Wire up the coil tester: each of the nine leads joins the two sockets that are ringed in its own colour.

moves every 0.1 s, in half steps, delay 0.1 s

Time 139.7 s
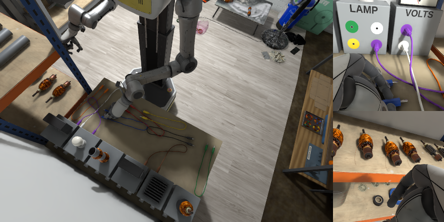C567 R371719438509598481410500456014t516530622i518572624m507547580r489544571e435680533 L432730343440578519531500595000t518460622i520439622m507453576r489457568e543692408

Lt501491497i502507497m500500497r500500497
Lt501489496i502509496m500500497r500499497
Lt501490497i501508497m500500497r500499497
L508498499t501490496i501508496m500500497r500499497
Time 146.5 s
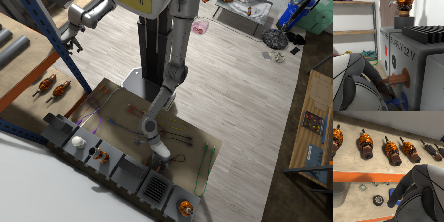C567 R372719438509598481410500456014t516530622i518572624m507547580r489544571e435680533 L507723265488578439413521544000t518460623i520439624m507451567r489453560e527687386

L496498495t504469484i506527481
L495498491t504469483
L494498489t504469483i506527481
L494498489t504469483
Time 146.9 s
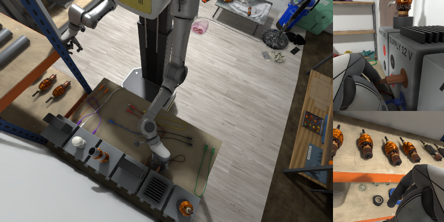C567 R372719438509598481410500456014t516530622i518572624m507547580r489544571e435680533 L506723264488579439413521544000t518460623i519439623m507451567r489453560e527686385

L493498487t504469483
L490498484t504469483
L489498481t504469483
Lt504469484
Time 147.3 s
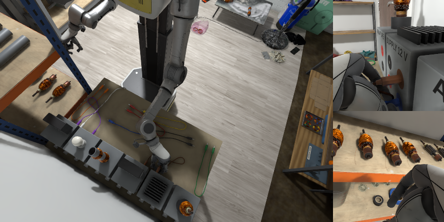C567 R372719438509598481410500456014t516530622i518572624m507547580r489544571e435680533 L506723262488579439413521544000t518460622i519439623m507451567r489453560e526686383

L493498487t504469484
Lt504469484
Lt504469484
Lt504469484
L495498493t502478490i504519488m500501503r500502502
L499498498t500495497i501503497m500502508r500501505
